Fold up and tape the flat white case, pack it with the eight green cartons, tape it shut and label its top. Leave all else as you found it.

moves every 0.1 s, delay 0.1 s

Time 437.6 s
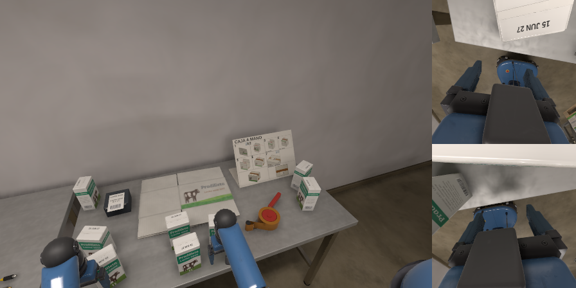C533 R511708360500600500595500531094e539658286 L401691323500600500595500531094e433657254 E482533

hold
E510510
E532533
E557559
E569572
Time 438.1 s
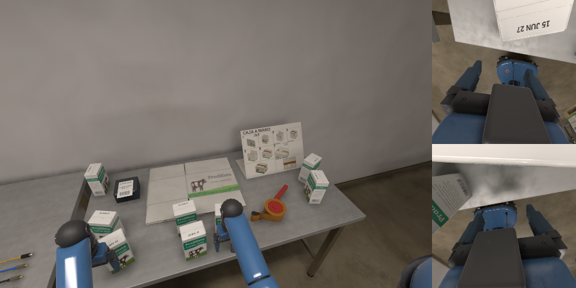C537 R520707360500600500597500524094e543656284 L409689331500600500597500524094e435655260 E486537

E560562
hold
hold
hold
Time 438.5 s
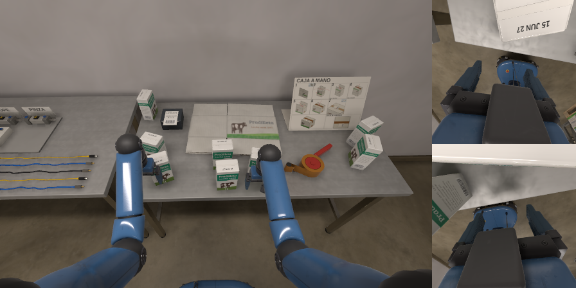C551 R550702354500600500600500501094e555652275 L435684352500600500600500501094e444650277 E499551

hold
hold
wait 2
L501499492506500501500
L502499484511500501500
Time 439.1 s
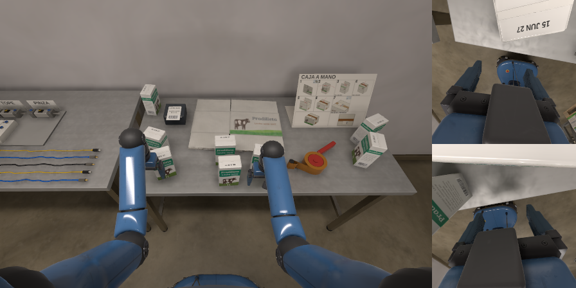C552 R551702354500600500600500500094e555651275 L436684353500600501600500500094e445650278 E500552

R500499499 L503498479511500501500
L502497480507500501500
L501498487503500500500
L500500496501500500500
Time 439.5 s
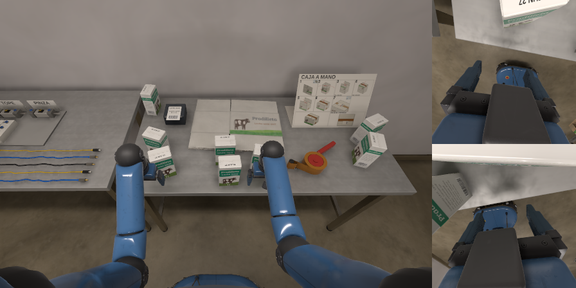C552 R551701354500600500600500500094e555651275 L437683345498599514600502500094e446655264 E500552

L500501501
hold
hold
hold
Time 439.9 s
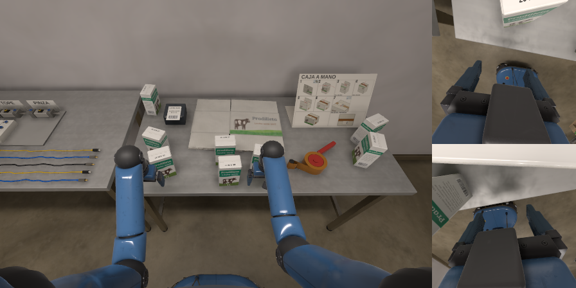C552 R551702354500600500600500500094e555651274 L437684344498599515600502500094e447655261 E500552

L500499499
L500499499
hold
hold
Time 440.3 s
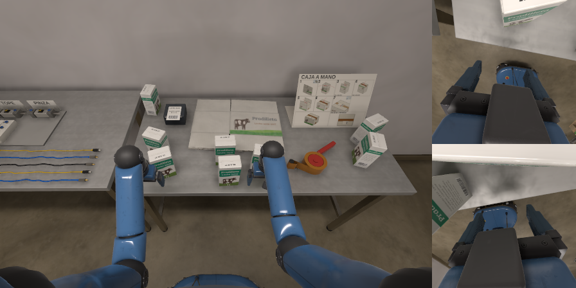C552 R551701354500600500600500500094e555651275 L437683344498599515600502500094e447655262 E500552

B501499499
B505494491
B512483478
B520472465
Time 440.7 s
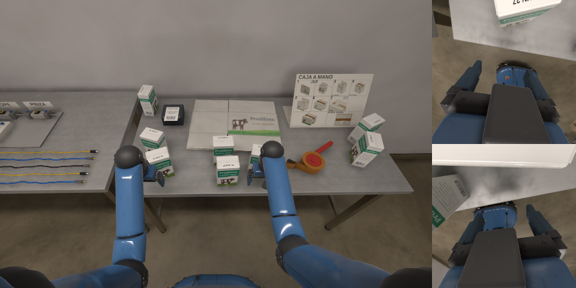C552 R552701355501600500600499500094e555651276 L438683345499599515600501500094e447655262 E500552

B524466457
B525465455
B522468459
B516477470
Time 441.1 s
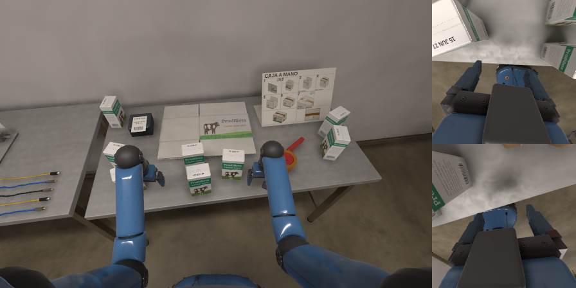C552 R551702353500600500600500500094e551651272 L437683344498599514600502500094e443655258 E500552

B507490486
hold
hold
hold
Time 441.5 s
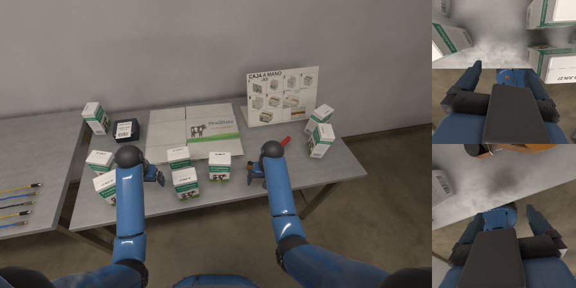C552 R551701354500600500600500500094e555651275 L437683344498599515600502500094e446655262 E500552

hold
hold
hold
hold
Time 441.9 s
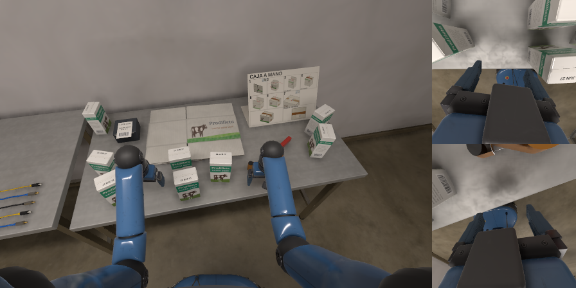C552 R551702354500600500600500500094e554651274 L437683344498599515600502500094e446655261 E500552

hold
hold
R492493504501491500500
R484486509501481500500
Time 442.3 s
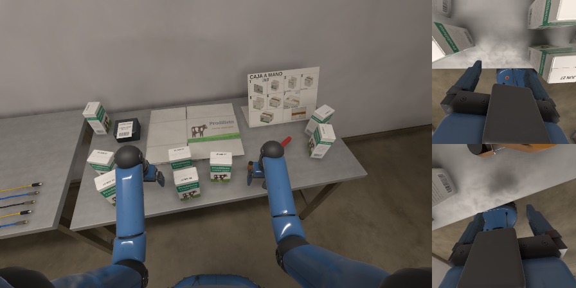C552 R551701354500600500600500501094e556651275 L437683344499599515600501500094e447655262 E500552

R473477513502471499500
R465470515503463499496
R460466517504460498500
R460466518504459498500
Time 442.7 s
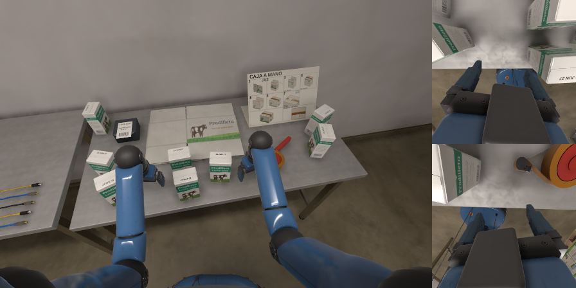C552 R538690360500600504588498547094e551649279 L437683344498599515600502500094e446655262 E500552

R460468519503459498500
R459471520502459499500
R458476519500460499500
R459480517498462498500
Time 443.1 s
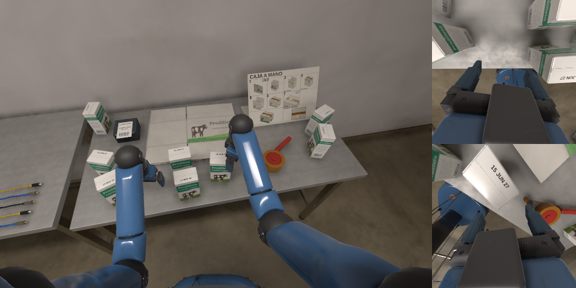C552 R520677369499600508544493590090e544643289 L437683344498599515600502500094e447655262 E500552

R467484513496469498500
R477489508495478499500
R488495503497489500500
R497498500499497500500
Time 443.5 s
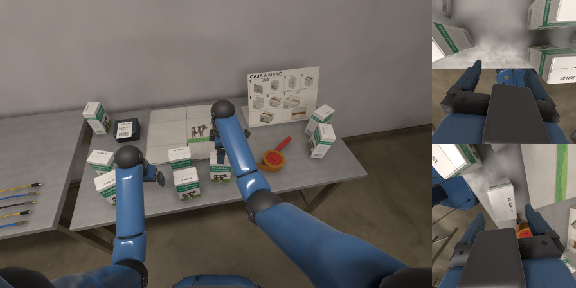C552 R508671374499600502503498600090e536634300 L437683344498599515600502500094e447655262 E500552

hold
hold
R500500500
hold
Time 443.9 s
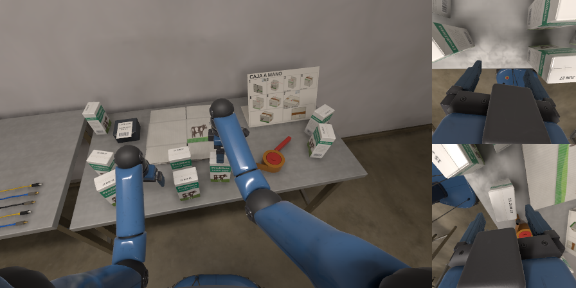C552 R507671374499600501503499600090e534633301 L437683344498599515600502500094e446655262 E500552

R501505500
R503512499499500500500
R504521498
R503530499
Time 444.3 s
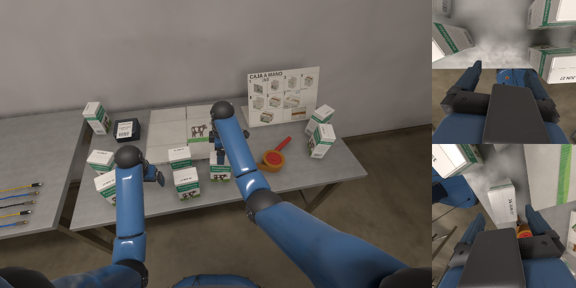C552 R508675373500600500503500600090e535634300 L437683344498599515600502500094e447655262 E500552

R501531499500500499500
R500524500
R500515500500500500500
hold
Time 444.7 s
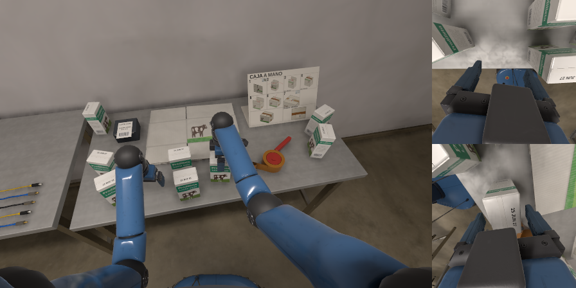C552 R508687373500600500503500600090e536635299 L437683344498599515600502500094e447655262 E500552

hold
R500499499500500500460
R500500499500500500460
R500500500500500500460
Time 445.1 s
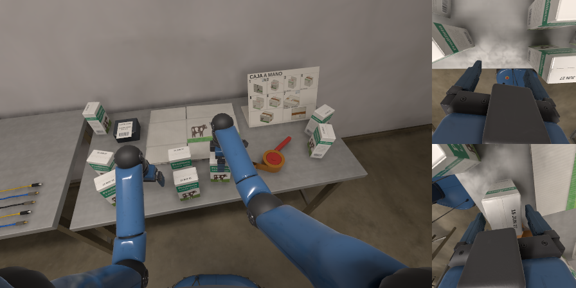C552 R508687373500600500503500600090e536635299 L437683344498599515600502500094e446655262 E500552

hold
R500499500500500500460
R500500499500500500460
R500500499500500500490
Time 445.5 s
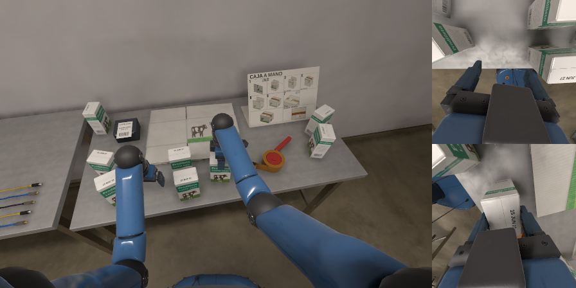C552 R508687373500600500503500600067e536635298 L437683344498599515600502500094e447655262 E500552

R500500499500500500490
R500500499500500500490
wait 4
R500490499
R502478501501500500500
R510465507503500501490
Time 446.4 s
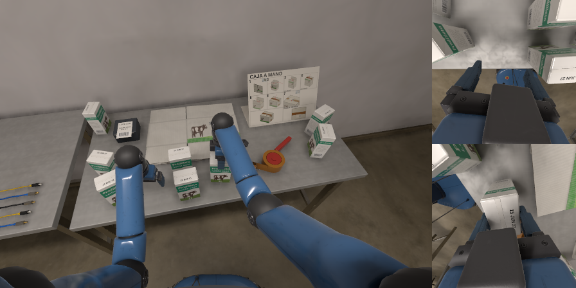C552 R508685373500600500503500600062e536635298 L437683344498599515600502500094e447655262 E500552

R521456512506500502490
R536458518509500502490
R549463521510501502490
R557469521509501502500
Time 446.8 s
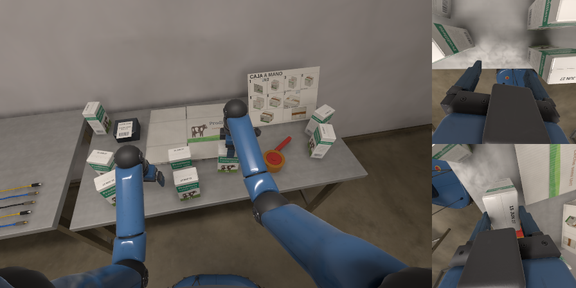C552 R520670379498600509503491600062e540636299 L437683344499599515600502500094e447655262 E500552

R560472518507502501500
R562478514506502499500
R564483510505501498500
R565489504503501497500
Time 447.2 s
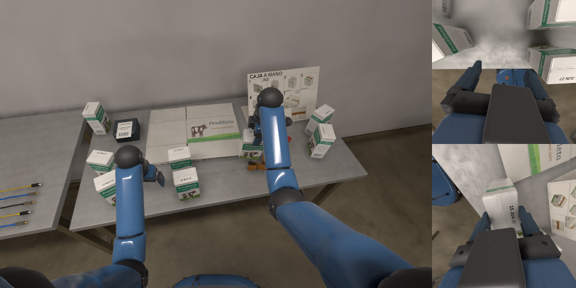C552 R547661386498598518505482598062e551635302 L437683344498599515600502500094e446655261 E500552

R566491500502501496500
R567495496500502495500
R566499493497502495500
R565505490495501496500
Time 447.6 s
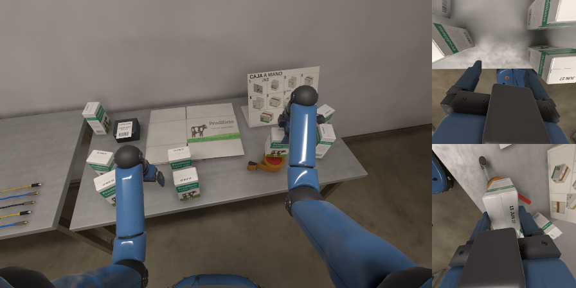C552 R576660386504598518506482598062e563635303 L437683344498599515600502500094e446655261 E500552

R563510487493500497500
R555518485492500499500
R547526486492499502500
R533533488493498504500
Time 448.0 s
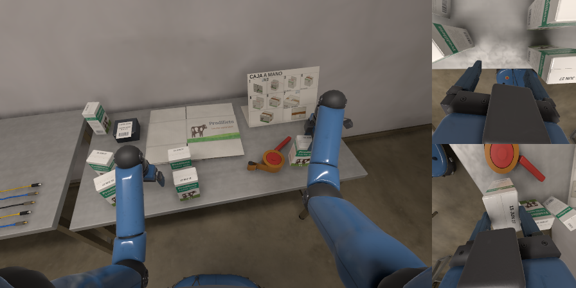C552 R602668381506600506506493600062e574632303 L437683344498599515600502500094e446655261 E500552

R521534491495498504500
R509530495497498503500
R502523497499499502500
R498513499
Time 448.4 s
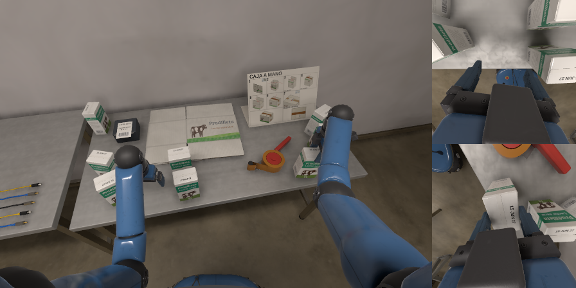C552 R611684378501600500503500600062e580629304 L437683344498599515600502500094e446655261 E500552

R497513499500500500515
hold
R497513499
hold
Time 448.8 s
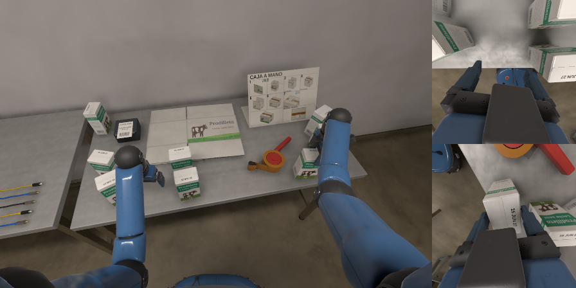C552 R612687379501600500503500600077e582629305 L437683345499599515600502500094e447655262 E500552

hold
hold
hold
hold
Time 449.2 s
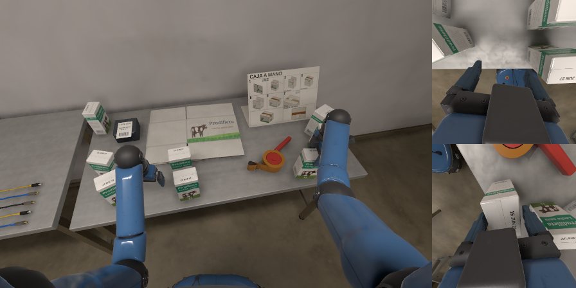C552 R611687378501600500503500600077e581629304 L437683344498599515600502500094e447655262 E500552

hold
hold
hold
R501500500
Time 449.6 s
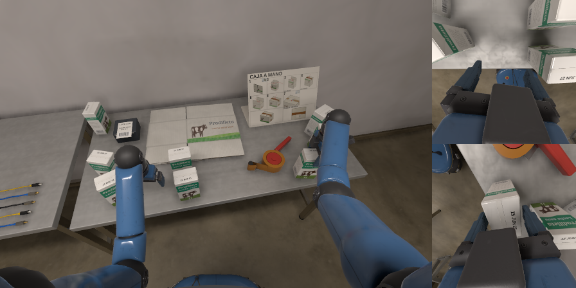C552 R611687378501600500503500600077e581629304 L437683344498599515600502500094e446655262 E500552

hold
hold
hold
hold
R500492500 L501496506501506501500
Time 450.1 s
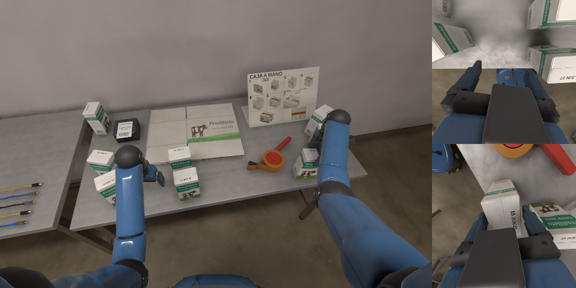C552 R611687378501600500503500600077e581629304 L437683344498599515600502500094e447655262 E500552

R500483500 L502492514503514501500
R500474500 L505487523504524501500
R500469500 L509483530505532501496
R500475500 L514483533505535499500
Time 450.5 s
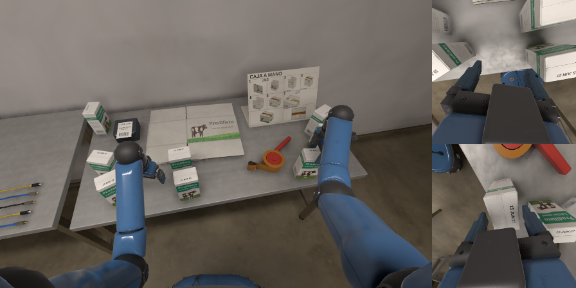C552 R611681378501600500503500600077e581629304 L438680350501598518598503479094e446654266 E500552

R500486500 L519485534504535497500
R500495500 L525487534503536496500
L531489533502536496500
R500500500 L534491532501536497500
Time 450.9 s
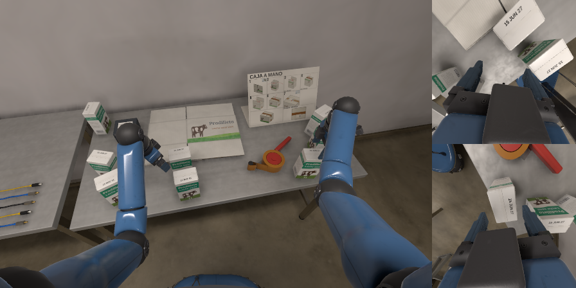C552 R612674378501600500503500600077e581628305 L447674365515597520573503432090e445649280 E500552

L534492530500534498500
L528493523499527499500
L519495514499518500500
L509497506500509500500
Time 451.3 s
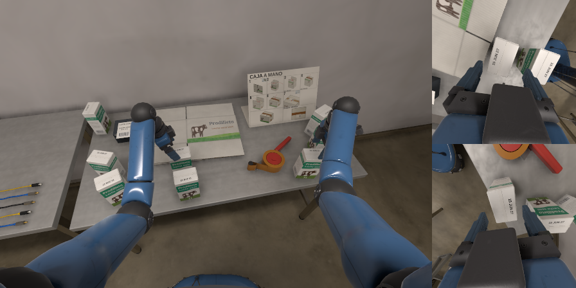C552 R611674378501600500503500600077e581628305 L461670377526596509532500405090e447640296 E500552

hold
hold
hold
hold
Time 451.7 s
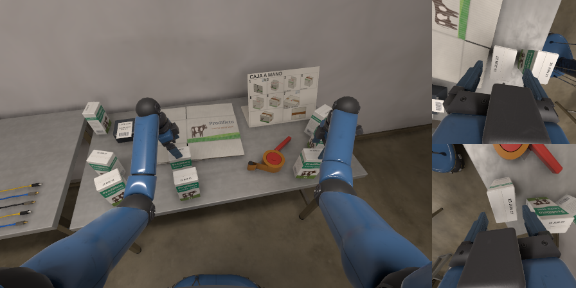C552 R611674378501600500503500600077e581628305 L463670379526596507524500403090e448638299 E500552

hold
L501500501
L501500502
hold
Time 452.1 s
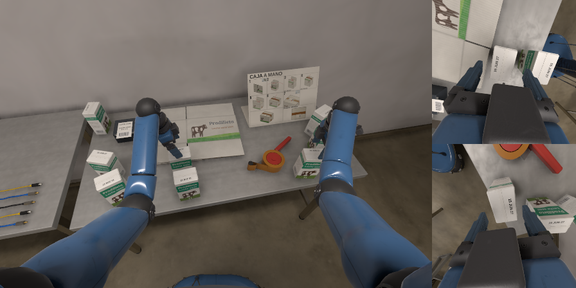C552 R611674378501600500503500600077e581628305 L463670379526596507524500403090e448638299 E500552

hold
hold
L500508499
L500517499
L500526499
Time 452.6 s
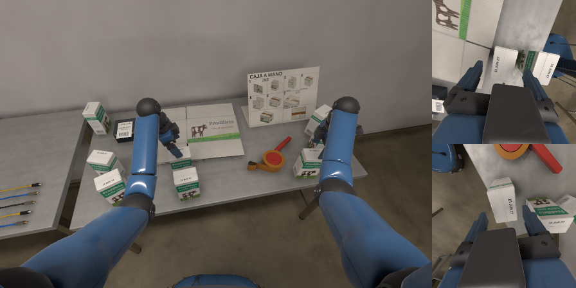C552 R611674378501600500503500600077e581628305 L463671380526596507524500403090e448638299 E500552

L499530499500501499500
L499527498
L500519499
L500510499
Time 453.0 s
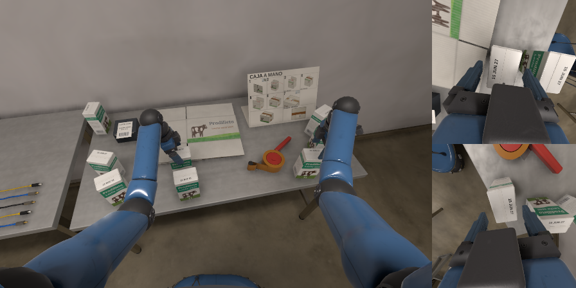C552 R611674378501600500503500600077e581628305 L463683379527596506523500403090e448640297 E500552

hold
L500500500
L500500500500500500460
L500499500500500500460
L500499500500500500460
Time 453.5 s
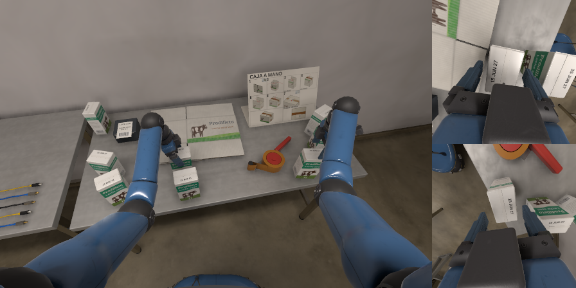C552 R611674378501600500503500600077e581628305 L463686379527596506523500403090e448640296 E500552

hold
L500500499500500500460
L500500499500500500460
L500500499500500500490
